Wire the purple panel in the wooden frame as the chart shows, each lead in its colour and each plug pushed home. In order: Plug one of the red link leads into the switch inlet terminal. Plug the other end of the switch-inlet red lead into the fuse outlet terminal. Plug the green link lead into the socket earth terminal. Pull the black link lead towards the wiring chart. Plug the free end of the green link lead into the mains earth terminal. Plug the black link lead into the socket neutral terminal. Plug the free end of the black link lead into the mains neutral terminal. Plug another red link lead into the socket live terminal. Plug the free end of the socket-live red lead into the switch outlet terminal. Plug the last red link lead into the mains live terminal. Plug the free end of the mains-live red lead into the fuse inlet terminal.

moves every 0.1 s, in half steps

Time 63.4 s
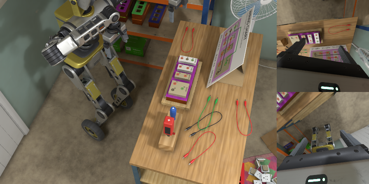C556 R452792510500600500440500420110e393750470 L528791564500600500560500580110e503753629

hold
B500500496
B500500486
B500500472
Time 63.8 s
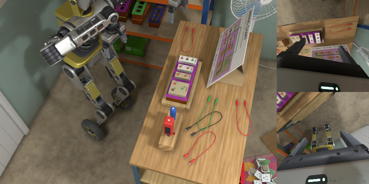C556 R450792509500600500437500422110e391750471 L528791560500600500562500578110e504753627

L500500497 B500500458
R498500499 B500500446
R498500499 L500500497 B500500437
R498500499 B500500431
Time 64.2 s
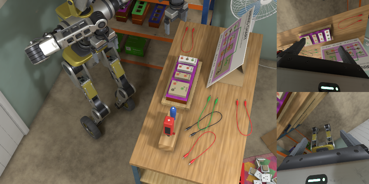C556 R438792501500600500425500434110e375750473 L523791538500600500575500566110e510753610

R498500499 L498500499 B500500428
B500500428
B500500430
B500500435
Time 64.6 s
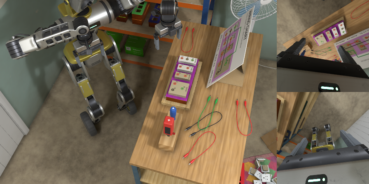C556 R422792495500600500414500449110e352750481 L513791515500600500586500551110e514753585

B500500443
B500500454
B500500466
R502500501 L502500501 B500500479
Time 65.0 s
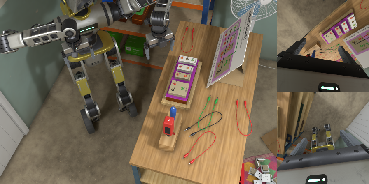C556 R410792493500600500407500463110e339750489 L502791500500600500593500538110e514753569

B501500491
R503500500 L502500504 B508500492
R503500500 B520500482
R501502496 L501502496 B533499469
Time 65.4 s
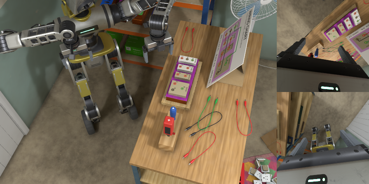C556 R408791488500600499405500467110e337750488 L500791490500600500594500533110e515753561

B544498458
L499502494 B553498450
L498500496 B559497444
B562497441
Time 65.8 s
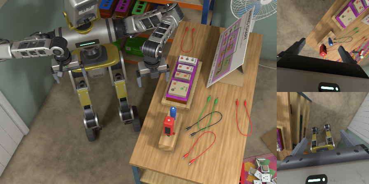C556 R400792465500600500402500483110e331750477 L492791452500600500598500518110e518753523

B563496440
R497500500 B561497442
B557497446
B550498452
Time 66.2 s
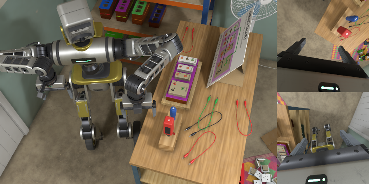C556 R389792444500600500400500498110e322750465 L478791417500600500600500502110e514753478

B540498460
B529499471
R502498504 L501498506 B518499483
L504498505 B509500496
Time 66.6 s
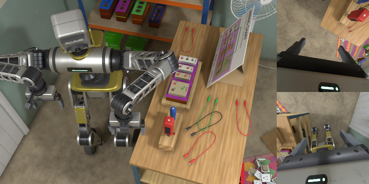C556 R381792432500600500400500507110e316750460 L467791397500600501600500493110e508753454

B512500509
L503500502 B526501522
R502502494 B541501532
L501506491 B549502537
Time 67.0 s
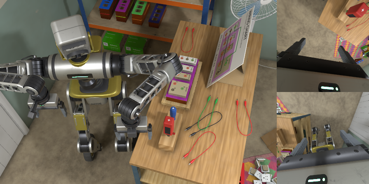C556 R387792417500600500400500500110e319750444 L475791389500600500600500500110e511753450

B547502536
B537501528
B521500516
R497498505
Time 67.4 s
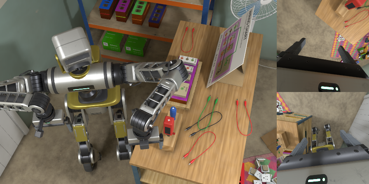C556 R394792401500600500400500493110e325750420 L484792380500600500600500507110e516753443

hold
hold
L500500497
hold
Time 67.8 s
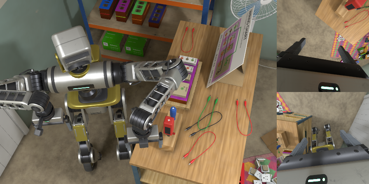C556 R393792403500600500400500493110e324750421 L483791381500600500600500507110e516753443

hold
hold
hold
hold
L507524517496494499460
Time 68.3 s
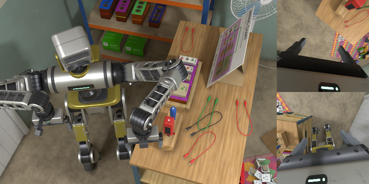C556 R393792403500600500400500493110e324750421 L483792381500600500600500508110e516753443

L516548539490486500460
L528562550487478508460
L536568553486476517460
L543568550486474527460
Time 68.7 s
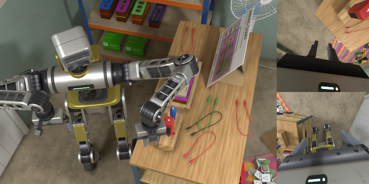C556 R393792403500600500400500493110e324750421 L490806392493599489597510523021e529762456

L547562544489472536500
L552552535493470544500
L557544526495470548500
L564538521498466548500
